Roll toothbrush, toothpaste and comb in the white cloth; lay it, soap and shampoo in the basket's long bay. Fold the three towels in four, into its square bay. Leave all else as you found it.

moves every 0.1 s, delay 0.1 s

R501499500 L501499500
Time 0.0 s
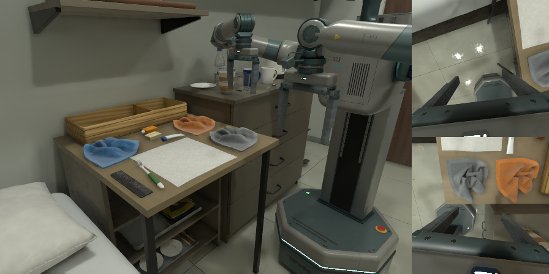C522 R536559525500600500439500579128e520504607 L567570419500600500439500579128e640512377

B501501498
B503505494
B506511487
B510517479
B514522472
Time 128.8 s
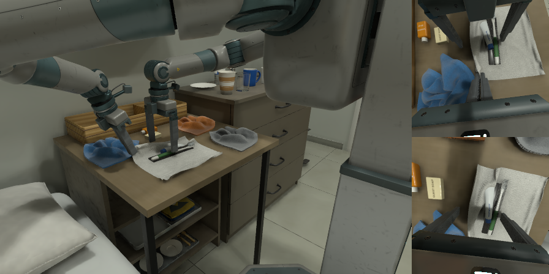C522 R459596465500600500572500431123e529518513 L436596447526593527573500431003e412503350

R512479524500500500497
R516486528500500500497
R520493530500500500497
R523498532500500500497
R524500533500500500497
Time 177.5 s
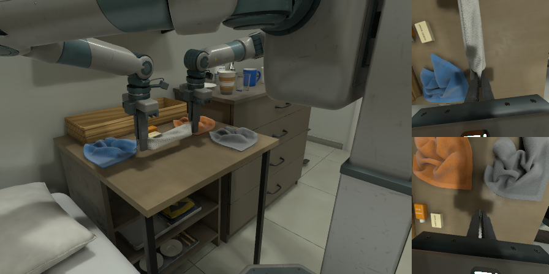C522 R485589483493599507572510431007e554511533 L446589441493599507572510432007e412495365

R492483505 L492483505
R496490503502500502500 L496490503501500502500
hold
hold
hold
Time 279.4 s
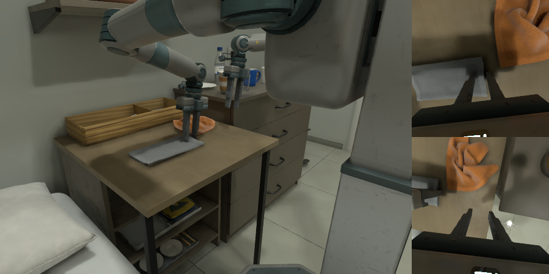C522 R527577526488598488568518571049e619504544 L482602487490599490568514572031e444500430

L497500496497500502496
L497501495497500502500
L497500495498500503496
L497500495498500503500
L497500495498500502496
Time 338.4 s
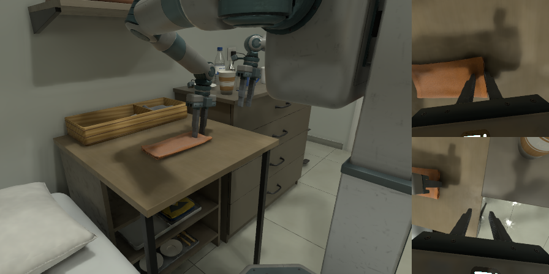C522 R541577530488598487568518571051e634504541 L490602498489599489568516572027e458491443

L497500495498500503496
L497500495498500502500e503508502
L497500495498500502496
L497500495
L497500496499500501496
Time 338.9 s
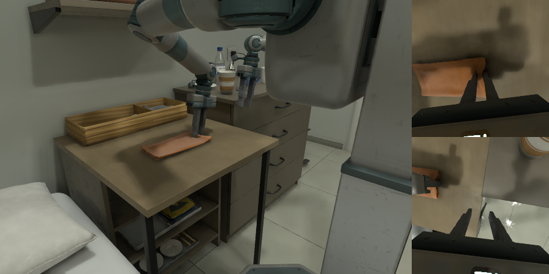C522 R541577530488598487568518571051e634504541 L489602497486598485567520571019e460492444

L498500496
L498499495500500500496
L497499495
L497499496500500500497
hold
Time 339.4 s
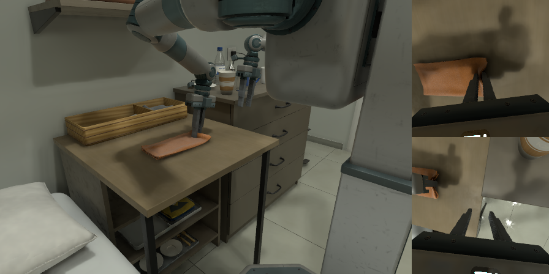C522 R541577530488598487568518571051e634504541 L487601496486598485567521571009e459492443

L500500498500500500497
L500500498
hold
hold
L499493498501501499500
L498485496502501498500
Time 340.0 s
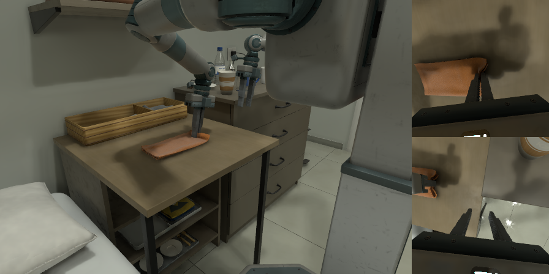C522 R541577530488598487568518571051e634504541 L487601496486598485567521571005e458492443

L496478495503501497500
L493474492504500496500
L490472489505500496500
L487470486505501495500
L484469483506501494500e467478471
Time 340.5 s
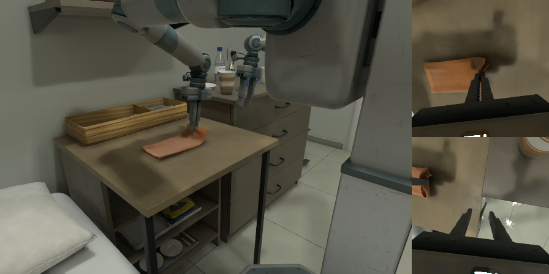C522 R541577530488598487568518571051e634504541 L484591493490599491569513571005e449484436

L481471480506501493500e465478466
L480474478506501493500
L480479477506501493500
L479483477506501493500
L478488477507500493500
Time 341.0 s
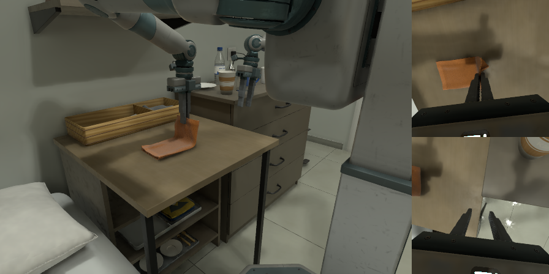C522 R541577530488598487568518571051e634504541 L477582485499600499571502571005e437477424

L476493475508501492500
L475498473509501491500
L473502471510501490500e466510440
L473505471511501490500
L473510472511500490500
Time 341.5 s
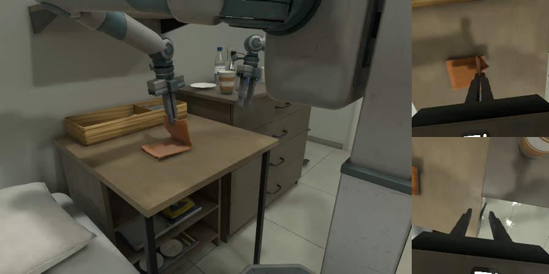C522 R541577530488598487568518571051e634504540 L465580474512598513570482569005e420478397

R501499499 L475514473511500489500
L477519476511500489500
L479522478512501490500
L483523482511501491500
L486521485509501493500
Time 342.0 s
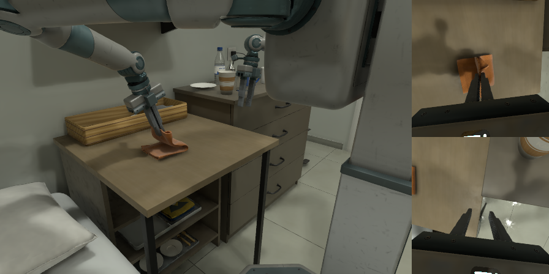C522 R541577530488598487568518571051e634504540 L457587465525593526567464565005e413487377

L489519488508500494500
L491517491507500494500
L494516492507500494500
L495514494507500494500e501519484
L497510496
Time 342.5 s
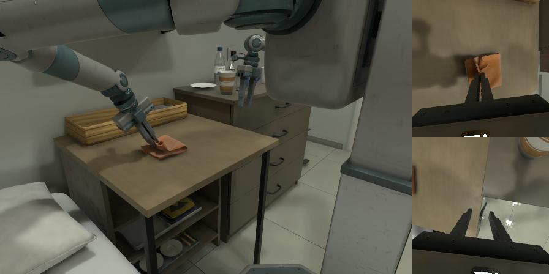C522 R541577530488598487568518571051e634504540 L452595461534587536563451560005e412498363

L499505498
hold
hold
hold
hold
hold
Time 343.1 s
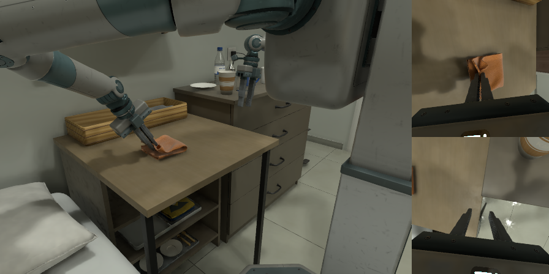C522 R541577530488598487568518571051e634504540 L452597461536585539562447558005e412500361

hold
hold
L501499500
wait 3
L501499499500500500510
L501498499500500500511
L501497498
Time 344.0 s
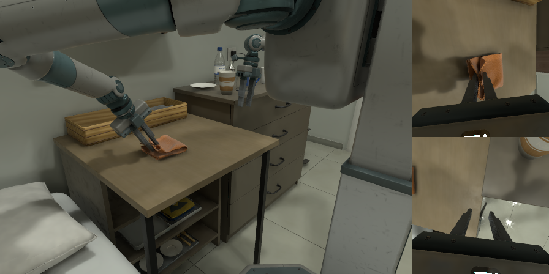C522 R541577530488598487568518571051e634504540 L452597461536585538562447558016e412500361

L500496498500500500509
L498494497
L497492496500500500503
L495491494
L494491492
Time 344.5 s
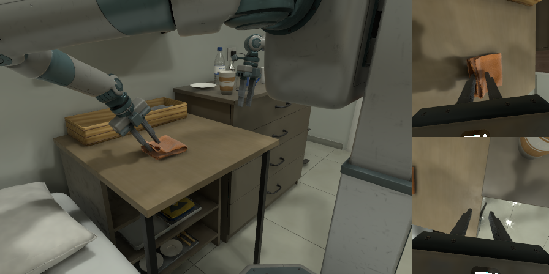C522 R541577530488598487568518571051e634504540 L451595460536585538562447558028e411499359

L492491490
L490490488499501501508
L487485484497500503500
L484478480495500504512
L481472476493500506500
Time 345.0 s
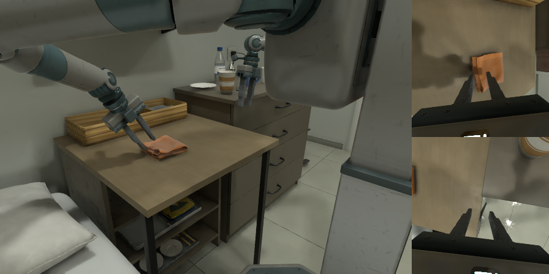C522 R541577530488598487568518571051e634504540 L447591456535586537563450559048e411497355

Re498500501 L480468474492500508508e498469489
L481469474492500508500e499469491
L483473476492500507510
L486479478493500506500
L488483480493500506509
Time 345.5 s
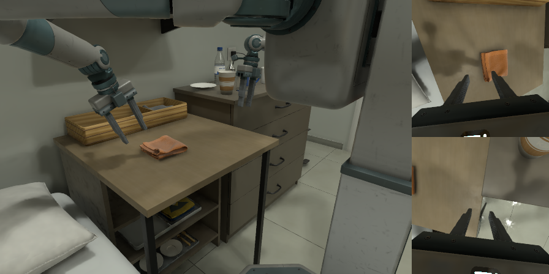C522 R541577530488598487568518571051e634503541 L439579446526593527567463564066e411485349

L491488483493500506500
L493491486493500506500
L497495491
L499497495497501503500
hold
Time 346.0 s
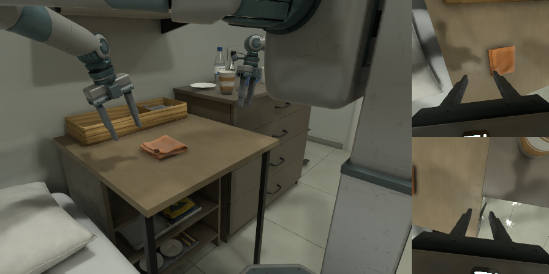C522 R541577530488598487568518571051e634503541 L436575440519596519570473567075e411479348

hold
L501499499500500500500
hold
R491499492
R475499480
R459500469500501500500
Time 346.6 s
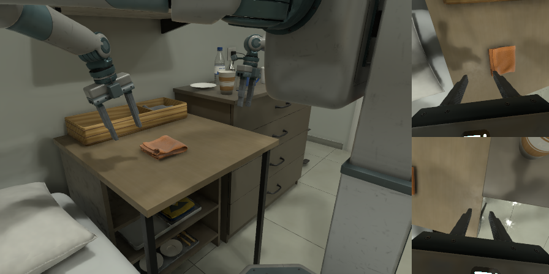C522 R538577528488598487568518571051e631504541 L436575440518597518570474566075e411479349

R450501463
R449501462499501500500
R450502462
R453502463
R454503464500501501500
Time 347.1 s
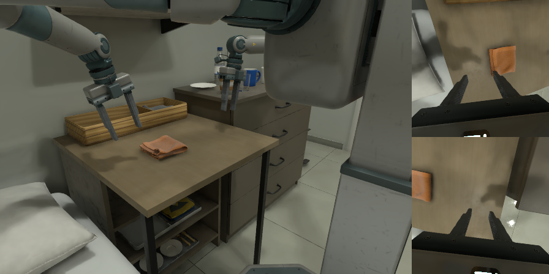C522 R520578515488598487569518570051e613510544 L436575440518597518570474566075e411479349

R455503465
R455504466500501501500
R457505467499501501500
R459505468
R461505469
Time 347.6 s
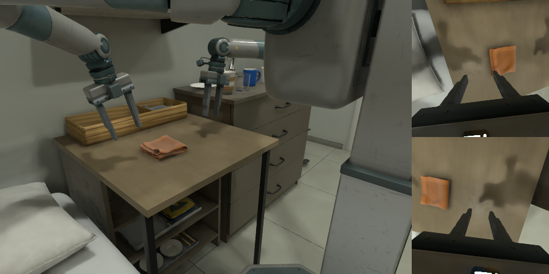C522 R501580501487598486570519569051e590516542 L436575440518597518570474566075e411479349

R463505470500501501500
R464506471
R465507472
R466508473500501500500
R468509474
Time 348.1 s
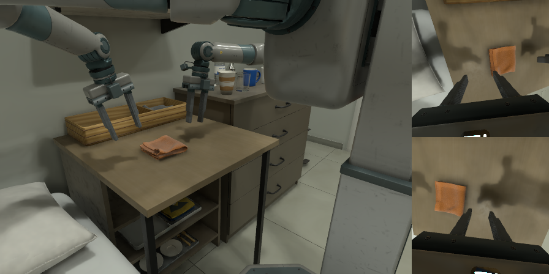C522 R485583488487598486570519569051e571521537 L436575440518597518570474566075e411479349

R469510475
R471511477 L501499500
R472512478500501501500
R474513479
R479511482
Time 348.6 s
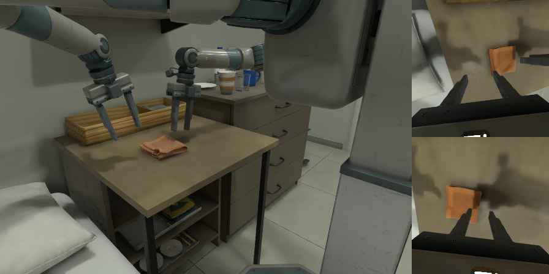C522 R472588479487598486571519568051e557524530 L436575440518597519570474566075e411479349

hold
hold
hold
hold
R501499500
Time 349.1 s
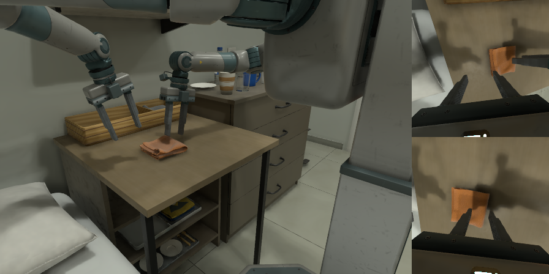C522 R468590475487598486571519568051e551526526 L436575440518597519570474566075e411479349

hold
R501499501
R502499502
hold
hold
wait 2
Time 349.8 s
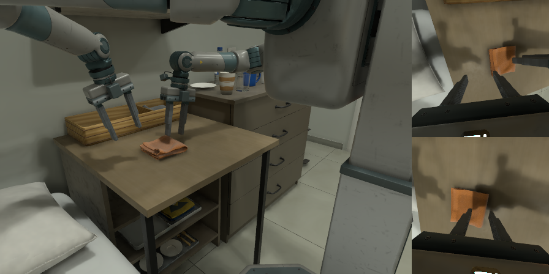C522 R468590475487598486571519568051e551526526 L436575440518597519570474566075e411479349

R501509500
R501518500
R501523500
R501521500
R502517499
R502514500
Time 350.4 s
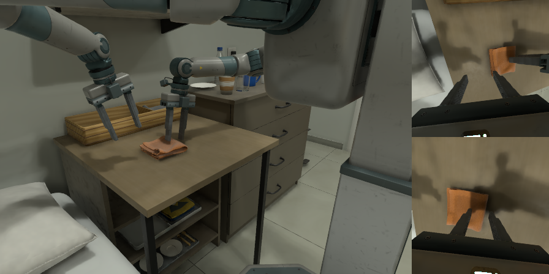C522 R468597475487598486571519568051e552530525 L436575440518597519570474566075e411479349

R502511500
R501508500
hold
hold
hold
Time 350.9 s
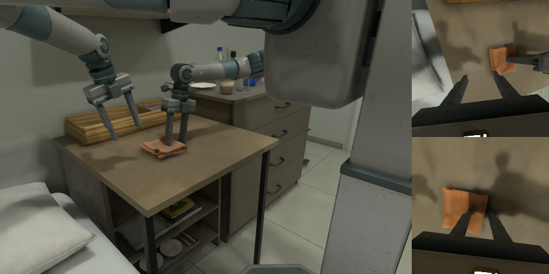C522 R468601475486598486571519567051e553531524 L436575440518597519570474566075e411479349

R500502499499500500496
R499502498498500501500
R499502497497500502496
R498502496497500503500
R498502496497500503496
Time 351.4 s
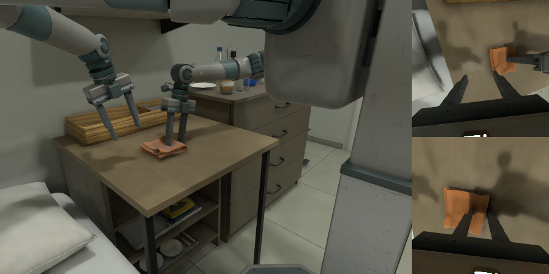C522 R467601475485598484571522567044e553532524 L436575440518597519570474566075e411479349

R497502495497500503500
R497502495497500503496
R497502494496500503500
R497501495497500503496
R497501494
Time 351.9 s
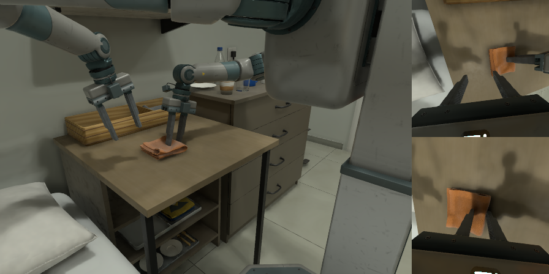C522 R466600474481596480570527566033e555533525 L436575440518597519570474566075e411479349

R497500495499500502496
R497500495499500501500
R498499496499500500496
R499499496
R500500497500500500496
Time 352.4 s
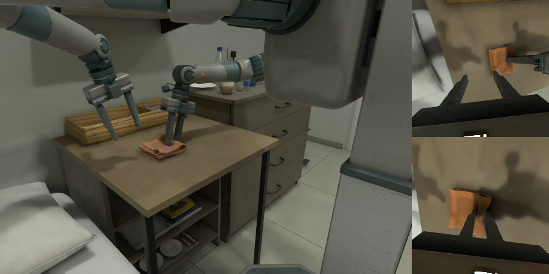C522 R465600472480596479570529565026e555534524 L436575440518597519570474566075e411479349

R500500498
R501500499500500500496
hold
R502501500500500500496
hold
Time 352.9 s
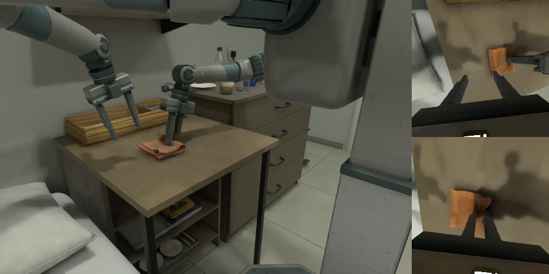C522 R464600472479595478570530565018e555534524 L436575440518597519570474566075e411479349

R502501500500500500496
hold
R502501500500500499496
hold
R502501500501500499496
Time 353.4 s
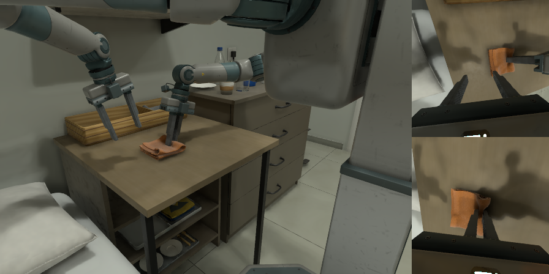C522 R464600472479595478570530565014e555534524 L436575440518597519570474566075e411479349

R501497500500500500500
R500487499499500502500
R498477498498500504500
R497469498498500505497
R497466499497502505497
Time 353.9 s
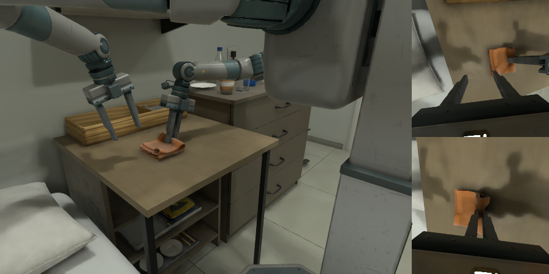C522 R464596471477595477569532565011e555533525 L436575440518597519570474566075e411479349

R498465501497506505497
R499464504497510505500
R499464507497512505500
R498464510496513505500
R498465512496513504500
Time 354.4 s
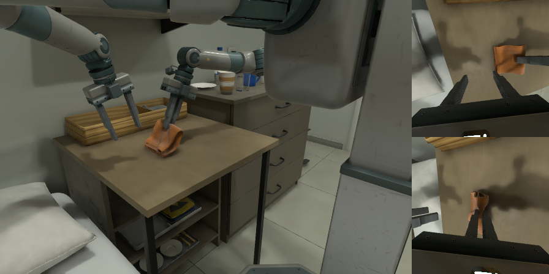C522 R462580473467591477574540554011e559528529 L436575440518597519570474566075e411479349

R497465513496513504500
R497467515497512504500
R497470517497514505500
R497472520498517506500
R497474525499520506500
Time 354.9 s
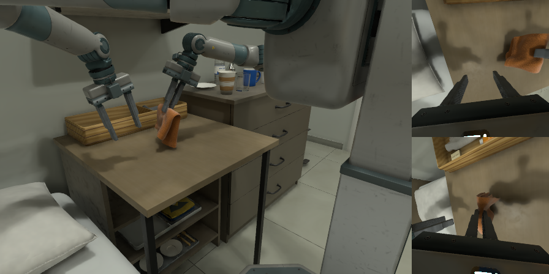C522 R461567480457588480580547537011e563524533 L436575440518597519570474566075e411479349

R497474530499521506500
R497475535499521506500
R497476540499521507500
R497478544499522507500
R497480546499522507500
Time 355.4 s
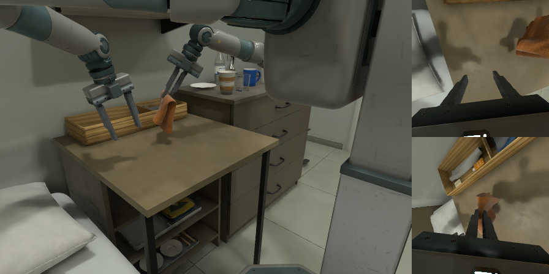C522 R459557494445584494583555512011e569522536 L436575440518597519570474566075e411479349

R496482548499522506500
R496486547499522506500
R495488547500521506500
R495491547501520506500
R494493547502518505500
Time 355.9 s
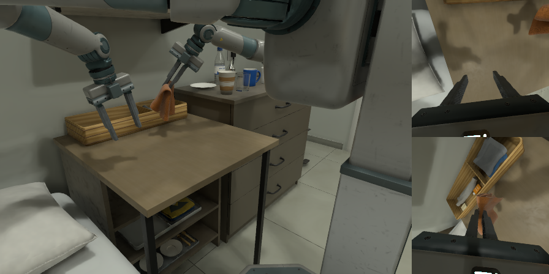C522 R457551514439579511578562486011e573522537 L436575440518597519570474566075e411479349

R494494548502518505500
R493494549502517505500
R493495550503517505500
R492495550503517505500
R491496549503517505500
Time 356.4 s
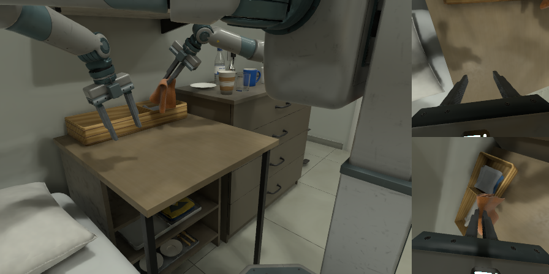C522 R453550534439574528568567470011e574522537 L436575440518597519570474566075e411479349

R489496547502517505500
R487496545502517505500
R485497543502516505500
R483498541503513504500
R481500539503509503500
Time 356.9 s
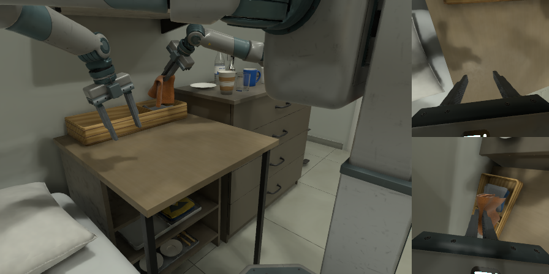C522 R447549553443570543555572457011e568522535 L436575440518597519570474566075e411479349

R480500538503507503500
R479501536502506503500
R479501533502506503500
R480501529502505503500
R482502524502504502500
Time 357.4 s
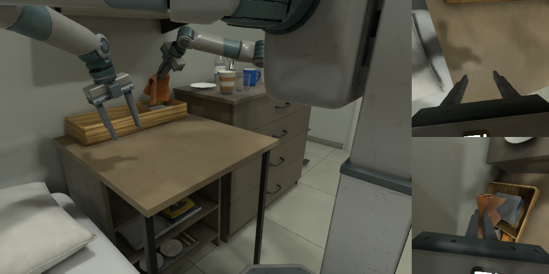C522 R439550567445567550549574455011e561521533 L436575440518597519570474566075e411479349

R484502520
R485502517
R486503515
R489504513
R492504509
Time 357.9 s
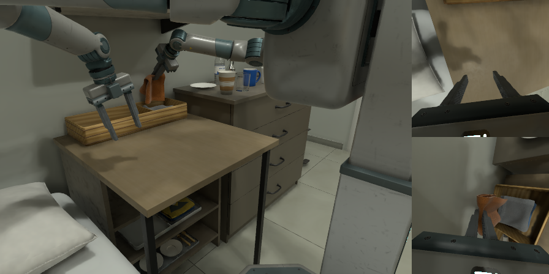C522 R432552575446566552547575455011e554519531 L436575440518597519570474566075e411479349

R496502505
hold
hold
hold
hold
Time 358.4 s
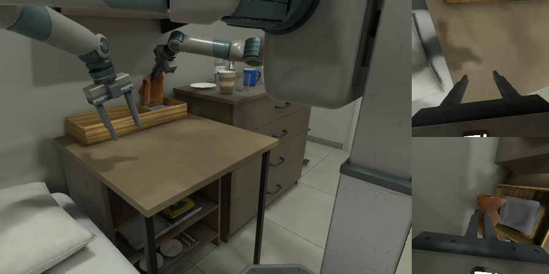C522 R430553577445566552547576455011e551518529 L436575440518597519570474566075e411479349

hold
hold
hold
hold
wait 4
R497502506
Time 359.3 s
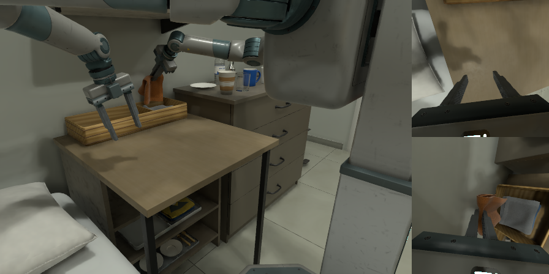C522 R430553577445566552547576455011e551518529 L436575440518597519570474566075e411479349

R494507510
R494514510499500500500
R498519504499500499500
R505522498498500498500
R510522492497500497500
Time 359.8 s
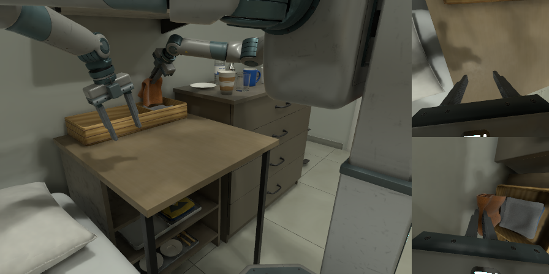C522 R428559580446567551548574454011e548519527 L436575440518597519570474566075e411479349

R514520489496500496500
R515517486496500496500
R516514485496500496500
R517514484495500495500
R518516484494500494500
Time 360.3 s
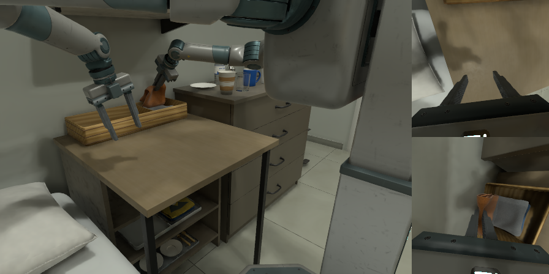C522 R433566575450572548552570450011e551522528 L436575440518597519570474566075e411479349

R519518483493500492500
R519520483492500492500
R518521484491500492500
R516520486492500492500
R514518488493500492500
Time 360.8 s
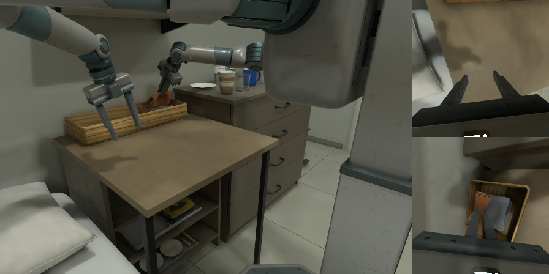C522 R440574568458581540559558444011e553523528 L436575440518597519570474566075e411479349

R511516489493500493500
R510515491493500493500
R510515491493500493500
R510515491493500493500
R510515491494500493500e489503492
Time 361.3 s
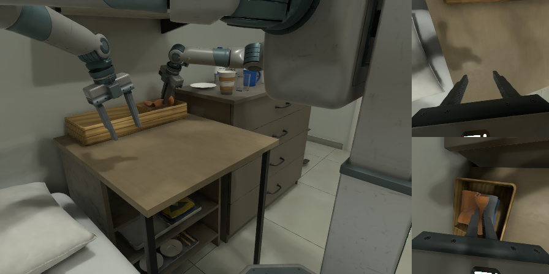C522 R444581565466589532564546439011e552524527 L436575440518597519570474566075e411479349

R509514492494500494500
R507510494496500495500
hold
R503501498499500499500
hold
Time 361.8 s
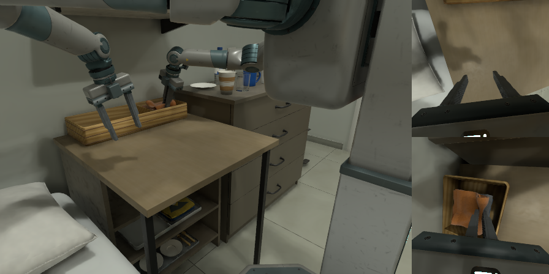C522 R447586562473593526567538436011e549524525 L436575440518597519570474566075e411479349

hold
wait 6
R503503499
R503506499
R503508498
R503508498
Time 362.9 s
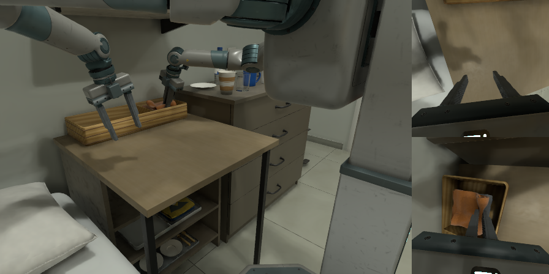C522 R447587562473593526567538436011e549525526 L436575440518597519570474566075e411479349

R503506498
hold
hold
hold
hold
hold
